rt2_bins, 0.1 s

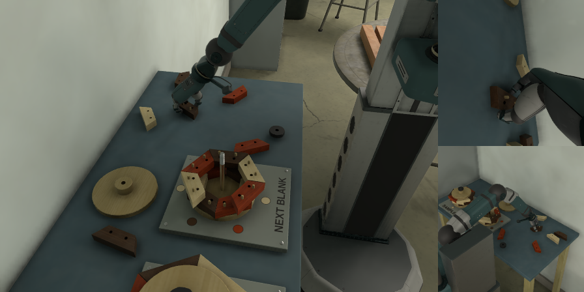R 8 -672 19, -42 -10 -90, 50 -86 -14, 25, tips 15 18 125, 15 72 125, 7 44 71. Base. Camera 848 -402 631, -73 -15 -66, -19 98 -1

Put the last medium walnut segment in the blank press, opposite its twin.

0 128 128 128 123 137 139 172 128 126 128 128 130 128 128 128 128 128 128 128
